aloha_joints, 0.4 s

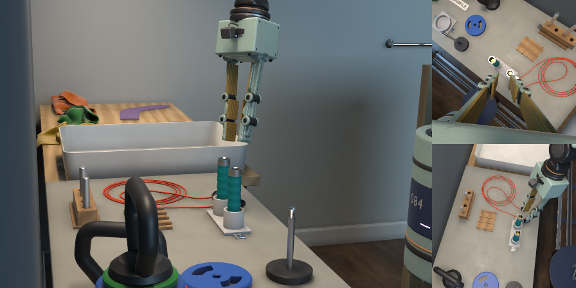R joints 17 23 135 41 22 -83, 570 -78 198, 15 22 -96, 48 -87 -12, 35. Torso joints 152. Camera 999 1249 494, -27 -94 -23, -96 27 2
[0.298, 0.395, 2.359, 0.717, 0.391, -1.456, 0.20, 0.152]

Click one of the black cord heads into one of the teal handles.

[0.249, 0.548, 2.291, 0.205, 0.364, -0.791, 0.20, 0.152]
